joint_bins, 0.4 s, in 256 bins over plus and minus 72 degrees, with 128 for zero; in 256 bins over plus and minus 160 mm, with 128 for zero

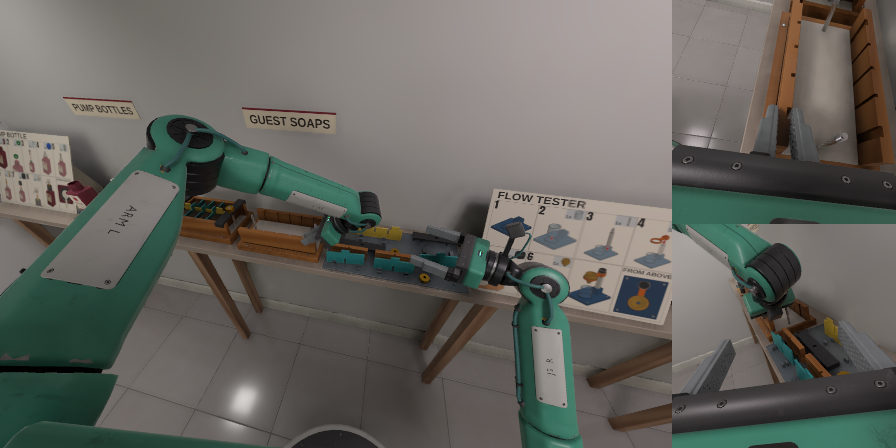R joints 9 18 8 128 -97 69 -35, 517 -168 980, 48 87 -7, 87 -49 -2, 110. L joints 105 5 -124 86 -92 107 157, 607 128 888, 11 77 -63, 99 -14 0, 13. Torso joints 550. Base. Camera 140 5 1350, 76 6 -65, 8 -100 0

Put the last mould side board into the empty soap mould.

128 128 128 128 128 128 128 255 127 127 128 127 128 128 128 0 128 128 128 128
